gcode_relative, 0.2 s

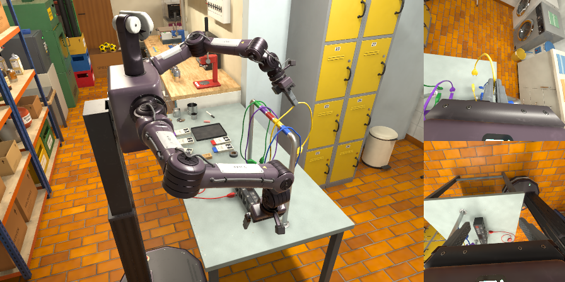R 386 -424 1068, 0 37 -93, -100 -1 0, 110. L 692 -71 1328, 48 -33 -81, -8 -94 34, 5. Base. Camera 26 -1089 1873, 23 82 -53, 96 -29 -3

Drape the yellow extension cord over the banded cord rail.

T2 G91 G1 X3.9 Y-0.8 Z-38.9 A1.6 B2.5 C0.0 S0.2
